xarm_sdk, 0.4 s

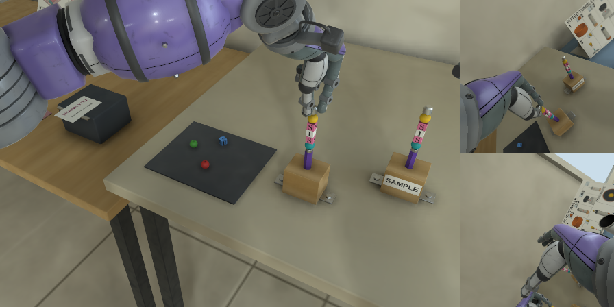R 487 -339 334, 78 61 12, 62 -78 -10, 96, tips 15 -12 123, 21 106 124, 4 106 125, -13 107 122. L 639 -163 168, 2 -1 -100, -93 38 -3, 0, tips 9 -36 125, 22 -53 126, 6 -45 75, -10 -41 66. Camera 130 -214 500, 72 26 -64, 32 -95 -3
right.set_servo_cartesian([487.5, -338.7, 334.3, -39.1, -81.3, -102.5])
right.set_gripper_position(850)
right.move_thumb(15.0, -12.0, 123.1)
right.move_index(21.1, 105.7, 124.2)
right.move_middle(4.0, 106.2, 125.3)
right.move_ring(-12.5, 106.7, 121.6)
left.set_servo_cartesian([638.9, -162.6, 167.6, -178.6, -0.1, -112.2])
left.set_gripper_position(0)
left.move_thumb(8.8, -35.7, 124.6)
left.move_index(21.5, -53.1, 125.9)
left.move_middle(6.4, -45.1, 74.7)
left.move_ring(-9.8, -41.0, 66.1)

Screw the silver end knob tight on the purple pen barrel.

right.set_servo_cartesian([487.8, -338.6, 334.2, -39.3, -81.3, -102.3])
left.set_servo_cartesian([639.6, -162.2, 167.3, -178.5, -0.1, -112.1])
left.move_thumb(1.8, -35.8, 123.9)
left.move_index(27.8, -54.9, 126.0)
left.move_middle(6.4, -45.2, 74.7)
left.move_ring(-9.7, -41.0, 65.4)
